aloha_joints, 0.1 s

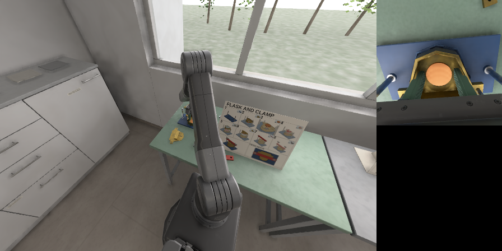R joints -37 57 75 1 49 37, 553 291 879, -1 0 -100, 1 100 0, 53. Torso joints 522. Base. Camera -96 35 1564, 62 29 -73, 42 -91 0
[-0.643, 0.992, 1.301, 0.012, 0.854, 0.648, 0.48, 0.522, 0.000, 0.000, 0.000]

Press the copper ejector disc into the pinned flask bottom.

[-0.643, 0.993, 1.301, 0.013, 0.852, 0.647, 0.56, 0.522, 0.000, 0.000, 0.000]
